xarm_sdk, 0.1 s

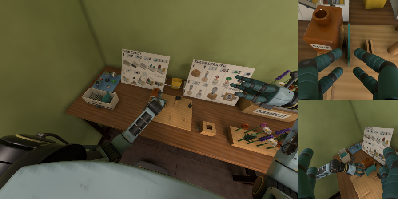R 478 -250 420, 31 95 -7, 86 -31 -41, 112, tips 19 -66 131, 19 66 131, -19 66 131, -19 -66 131. L 559 57 90, 71 -1 -71, -3 -100 -1, 18, tips 19 17 131, 19 -17 131, -19 -17 131, -19 17 131. Base. Camera 125 17 697, 58 15 -80, 25 -97 0
right.set_servo_cartesian([477.8, -249.7, 420.4, -99.6, -65.3, -9.5])
right.set_gripper_position(850)
right.move_thumb(18.6, -65.9, 131.2)
right.move_index(18.6, 65.7, 131.2)
right.move_middle(-18.6, 65.7, 131.2)
right.move_ring(-18.6, -65.7, 131.2)
left.set_servo_cartesian([559.1, 56.9, 90.0, -179.5, -45.0, -1.8])
left.set_gripper_position(139)
left.move_thumb(18.8, 17.2, 131.3)
left.move_index(18.6, -17.3, 131.1)
left.move_middle(-18.6, -16.7, 130.8)
left.move_ring(-18.6, 16.7, 131.0)
base.move(0.0, 0.0, 0.0)

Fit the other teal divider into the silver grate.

right.set_servo_cartesian([477.9, -249.5, 420.4, -99.7, -65.3, -9.4])
left.set_servo_cartesian([558.0, 56.5, 61.5, -179.5, -45.0, -1.4])
left.move_thumb(18.8, 16.8, 130.9)
left.move_index(18.6, -16.9, 131.1)
left.move_middle(-18.6, -16.0, 130.7)
left.move_ring(-18.6, 16.8, 131.0)
base.move(0.1, 0.0, 0.0)
